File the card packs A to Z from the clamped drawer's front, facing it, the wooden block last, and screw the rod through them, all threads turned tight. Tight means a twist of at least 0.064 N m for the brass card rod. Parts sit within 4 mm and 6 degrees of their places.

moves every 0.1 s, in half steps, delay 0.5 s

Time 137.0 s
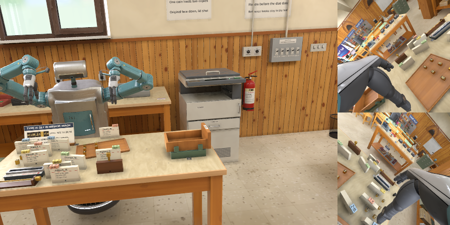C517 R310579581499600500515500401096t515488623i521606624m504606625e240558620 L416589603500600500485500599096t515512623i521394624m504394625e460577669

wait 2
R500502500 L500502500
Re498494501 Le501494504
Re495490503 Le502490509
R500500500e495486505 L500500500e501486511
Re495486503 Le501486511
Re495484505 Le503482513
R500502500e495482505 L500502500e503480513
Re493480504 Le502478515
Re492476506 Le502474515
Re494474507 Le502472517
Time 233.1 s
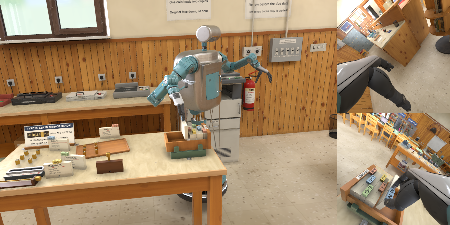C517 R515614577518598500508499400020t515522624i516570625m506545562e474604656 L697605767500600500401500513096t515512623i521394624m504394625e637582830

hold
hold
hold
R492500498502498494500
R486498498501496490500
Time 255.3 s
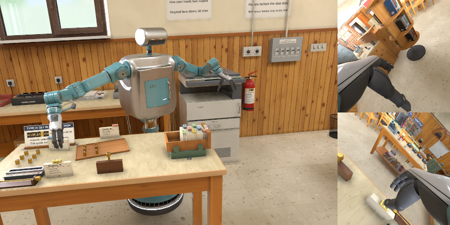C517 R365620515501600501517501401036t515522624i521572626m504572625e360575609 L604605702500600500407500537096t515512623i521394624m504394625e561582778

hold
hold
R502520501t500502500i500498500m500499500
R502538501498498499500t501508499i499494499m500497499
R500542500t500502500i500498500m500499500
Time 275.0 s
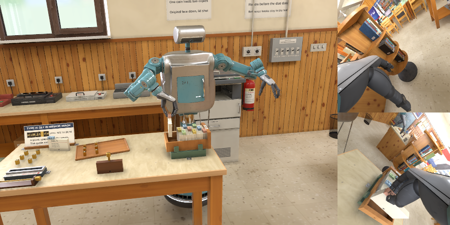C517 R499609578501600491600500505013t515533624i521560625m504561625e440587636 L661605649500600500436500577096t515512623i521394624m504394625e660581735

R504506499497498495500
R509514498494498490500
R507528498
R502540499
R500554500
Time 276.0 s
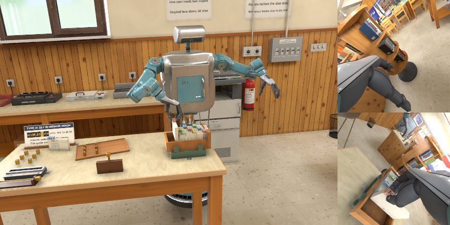C517 R503615577506599488599495510013t515533624i521560625m504561625e445590635 L661605649500600500436500577096t515512623i521394624m504394625e660582735

hold
hold
hold
R500502500t500509497i500494498m500496498
Rt499500500i500499500m500499500
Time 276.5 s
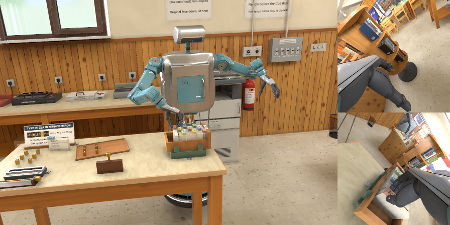C517 R504625577506599488599495510013t515533624i521560625m504561625e446594637 L661605649500600500436500577096t515512623i521394624m504394625e660582735

Rt500499500i500501500m500501500
Rt500499500i500502500m500502500
Rt500499500i500503500m500503500
R498498499500502500500t500498500i500503500m500503500
R493480494502514499500t500494500i500507500m500506500
R487464488502528499500t500498500i500503500m500502500
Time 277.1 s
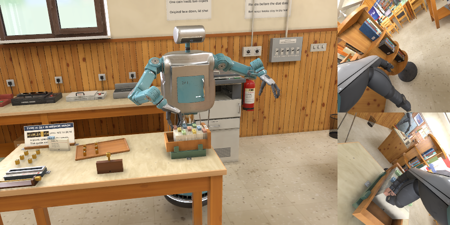C517 R504625577506599488599496510016t515530624i521562625m504562626e446594637 L661605649500600500436500577096t515512623i521394624m504394625e660582735

R477462479504534499500t500494500i500506500m500506500
R468470473504536499500t500495500i500505500m500505500
R464480465504536499500m500505500
R462486465502536499500
R460490464502536499500
R461494467504536499500
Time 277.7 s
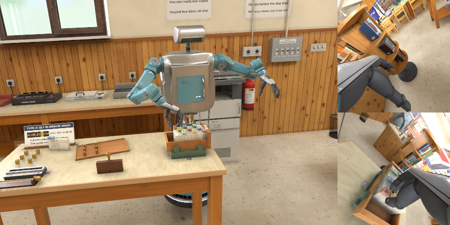C517 R501620575504599489600495494026t515526624i521567625m504567626e443593638 L661605649500600500436500577096t515512623i521394624m504394625e660582735

R462496465504536501500
R460498464504536501500
R458500464502536499500
R460502464502536499500
R460506464502534499500
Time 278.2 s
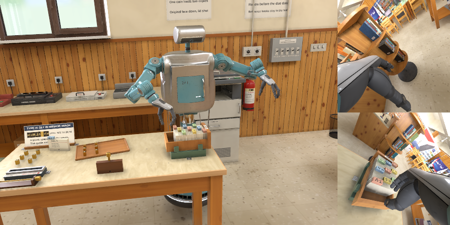C517 R492616567502600492594495465035t515522624i521572625m504572626e440591638 L661605649500600500436500577096t515512623i521394624m504394625e660582735

R462510465504534501500
R461514467504536501500
R463518467502536499500
R466528470502536499500
R472536474504536501500
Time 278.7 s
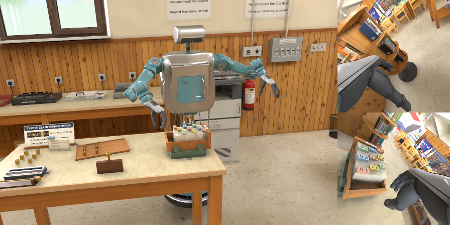C517 R482616557501600495577496437035t515522624i521572625m504572626e439589638 L661605649500600500436500577096t515512623i521394624m504394625e660582735

R480542482504536501500
R487544488502532499500
R495530495500520500500
R499512498500508500500
R500500500
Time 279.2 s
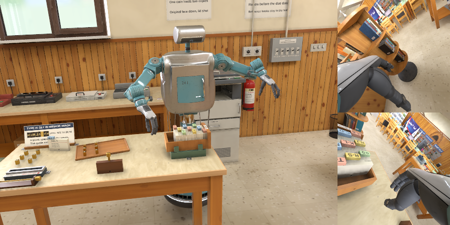C517 R471623549500600499550499414035t515522624i521572625m504572626e441589637 L661605649500600500436500577096t515512623i521394624m504394625e660582735

hold
hold
B501497498
B502489490
B504478479
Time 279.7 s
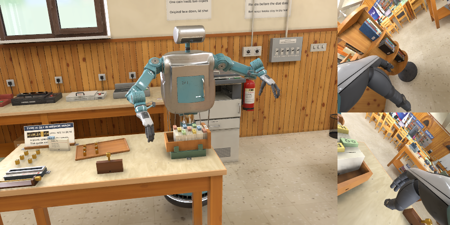C517 R470629547500600500536500407035t515522624i521572625m504572626e442591638 L661605649500600500436500577096t515512623i521394624m504394625e660582735

B506467468
B508456459
B509448451
B509442445
B509438441
B510436440
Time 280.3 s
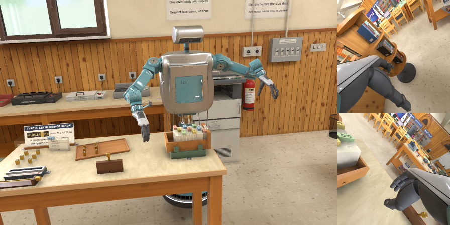C517 R461628548500600500533500406035t515522624i521572625m504572626e435591639 L655606643500600500439500579096t515512623i521394624m504394625e656582730

B510437440
B509440442
B508444447
B508451453
B507460461
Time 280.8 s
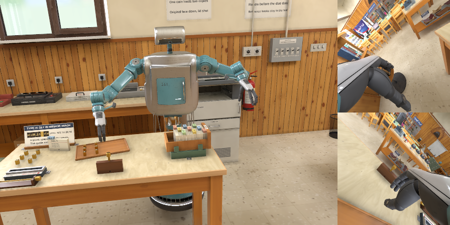C517 R393629559500600500512500401035t515522624i521572625m504572626e384591656 L604605610500600500457500590096t515512623i521394624m504394625e620581691

B506470471
B504481482
B501492492
hold
hold
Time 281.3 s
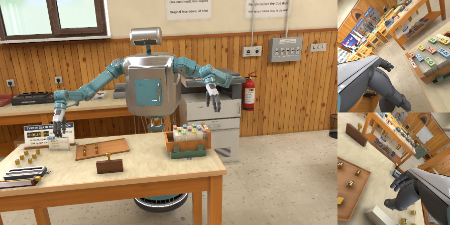C517 R334629582501600500492500400035t515522624i521572625m504572626e346591678 L550605590501600500476500597096t515512623i521394624m504394625e585581667

hold
hold
hold
hold
R495520503t501502500i500498500m500497500
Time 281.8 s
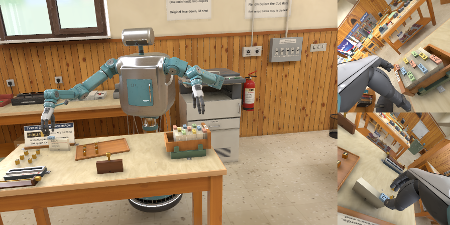C517 R321629590500600500487500401035t515522624i521572625m504572626e340591683 L538605587500600500481500598096t515512623i521394624m504394625e578581664

R489542503500502500500t501504500m500498500
R491548504t501510498i500495499m500497499
R496538501t500502500i500499500
R498520499t500499500m500499500
R500506500
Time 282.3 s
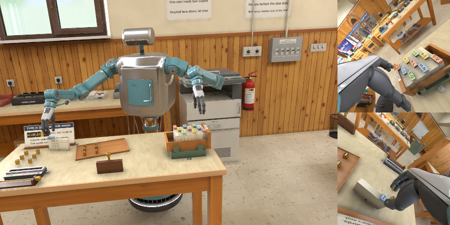C517 R322629589500600500487500401035t515522624i521572625m504572626e340591682 L538605587500600500481500598096t515512623i521394624m504394625e579582664

R500500500
Rt500502500i500498500m500498500
Rt500504500i500495500m500495500
Rm500495500
Rt500504500i500495500m500495500
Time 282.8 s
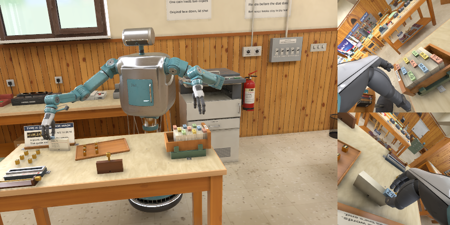C517 R320638590500600500487500401027t515527624i521569625m504569625e342594683 L538605587500600500481500598096t515512623i521394624m504394625e579582664

Rt500503500i500495500m500495500
Rt500503500i500495500m500495500
Rt500503500i500495500m500495500
Rt500499500i500495500m500499500
Rt500503499i500498499m500498499
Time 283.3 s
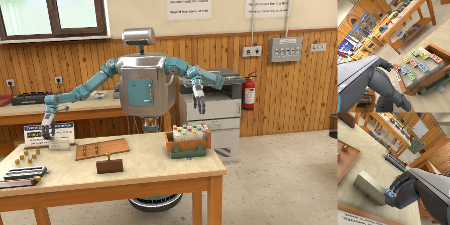C517 R320638590500600500487500401021t515529624i521565625m504565625e342594683 L538605587500600500481500598096t515512623i521394624m504394625e579582664

Rt501512497i500494498m500497498
Rt502520494i500491496m500494497
Rt502521493i500489496m500494497
Ri499488495m500493497
hold
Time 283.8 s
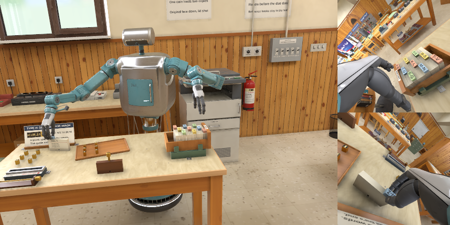C517 R320638590500600500487500401016t515529625i521559626m504560626e342594683 L538605587500600500481500598096t515512623i521394624m504394625e579582664

hold
R500472500
R500444500
R500422500
R502416501500498500500
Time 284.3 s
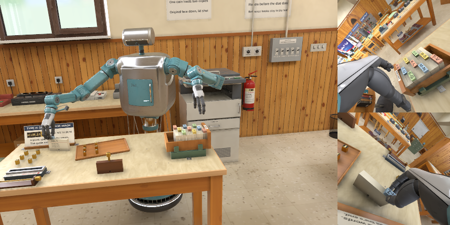C517 R320638590500600500487500401013t516532624i521559625m504560625e342594683 L538605587500600500481500598096t515512623i521394624m504394625e579582664

R500410500501488496500
R501410502501478490500
R504410507501472488500
R510416515501470488500
R522430527501472488500
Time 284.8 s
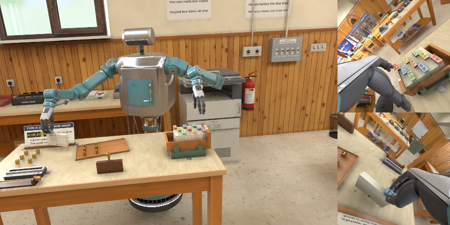C517 R320624590500600500487500401012t516532624i520560625m503559625e339590682 L538605587500600500481500598096t515512623i521394624m504394625e579582664

R529450532501476490500
R520474524500484494500t500519494
R510492509
hold
hold
